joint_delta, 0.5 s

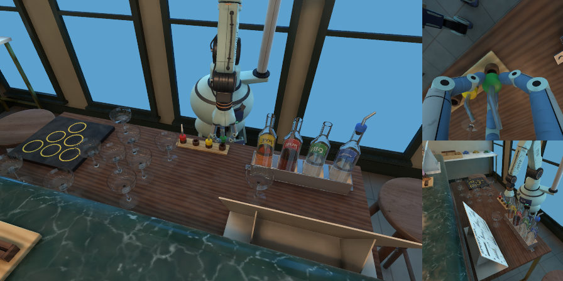R joints 16 14 139 7 18 -14, 286 -91 64, 1 -1 -100, 99 -15 1, 22, tips 0 -20 144, 16 9 144, -16 9 144. Torso joints 273. Base. Camera 1044 -299 714, -75 16 -64, 21 98 -1

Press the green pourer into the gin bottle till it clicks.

R370344445434710455485t500525486i470483477m530482476 B500500500
